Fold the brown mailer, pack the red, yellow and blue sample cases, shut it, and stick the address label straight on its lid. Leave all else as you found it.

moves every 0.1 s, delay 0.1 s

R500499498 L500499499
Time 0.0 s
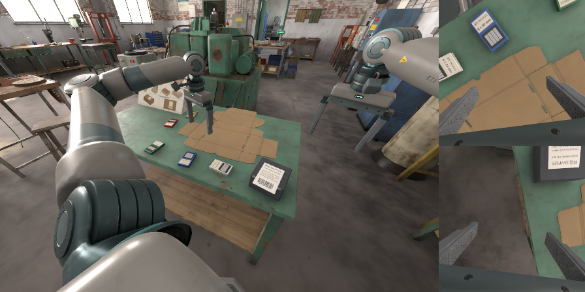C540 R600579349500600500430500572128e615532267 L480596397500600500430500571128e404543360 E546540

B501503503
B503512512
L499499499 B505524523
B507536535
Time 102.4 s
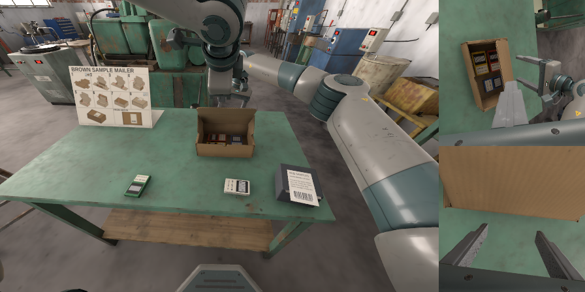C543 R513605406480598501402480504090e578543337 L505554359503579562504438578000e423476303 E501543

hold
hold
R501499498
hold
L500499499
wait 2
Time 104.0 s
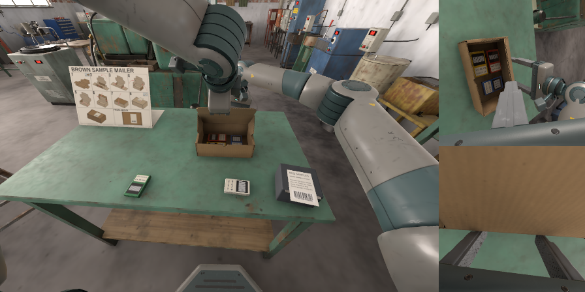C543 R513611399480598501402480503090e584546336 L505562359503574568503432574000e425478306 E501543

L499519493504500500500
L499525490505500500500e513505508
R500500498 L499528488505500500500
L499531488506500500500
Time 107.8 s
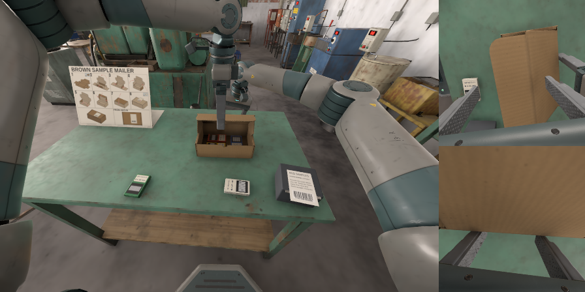C543 R513612399480598501402480504090e585546336 L505576361500600502504498600124e428500324 E501543

L499546486502500500500
L499542488504500500500
L499535495
L500526502503500499500
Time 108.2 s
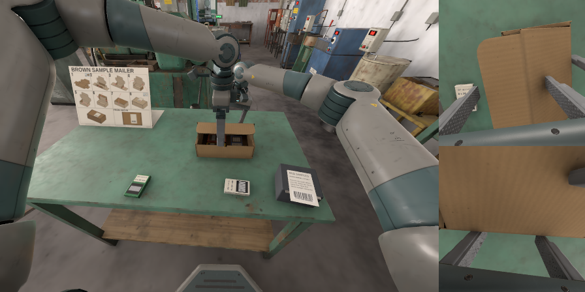C543 R513612398480598501402480504090e585546336 L505589358500600505504495600124e427503325 E501543

L500515508502500500500
L500505513503500500500
L501499517507500500500e504499500
L501496522512500499495e503494497
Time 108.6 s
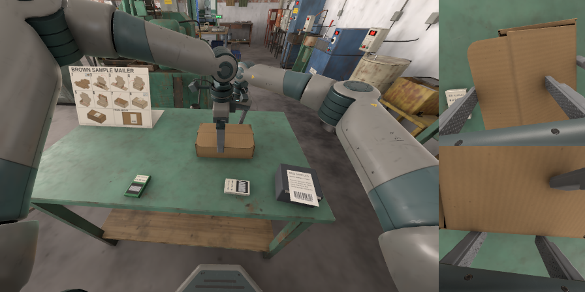C543 R513612399480598501402480504090e585547336 L505595360500600509504491600125e427505326 E501543

L501499526516500499500e503492496
L501501526518500499482e504492496
L501506524518500499500
L500510518516500500490
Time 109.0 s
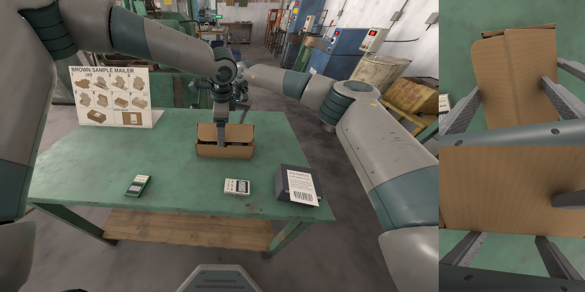C543 R513612399480598501402480504090e585546336 L505594367501597524504476597106e428502325 E501543

L501507510509500500481
L500509499500500500490
L500511493490501500490
L499512491483501501490
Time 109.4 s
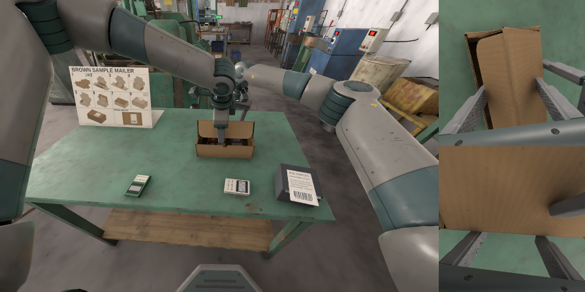C543 R513612399480598501402480504090e585547336 L505596372502592538504462592081e429501324 E501543

L499511488479500501494
L499508487478500501505
L499508485481500501500e503519510
L500509486485500500511
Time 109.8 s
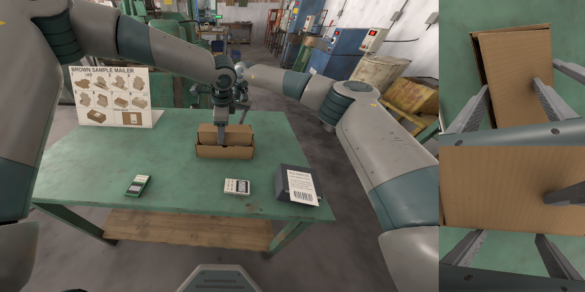C543 R513612398480598501402480504090e585546336 L505599369501598519504481598086e429507327 E501543

L500514486
L499516490495500500507
L499517492
L499516494
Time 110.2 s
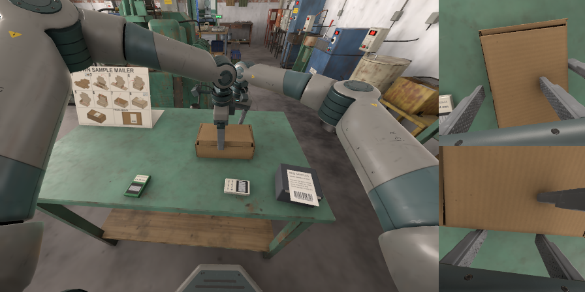C543 R513612398480598501402480503090e585546336 L505602366501599510504489599104e429509329 E501543

L499512496
hold
hold
hold
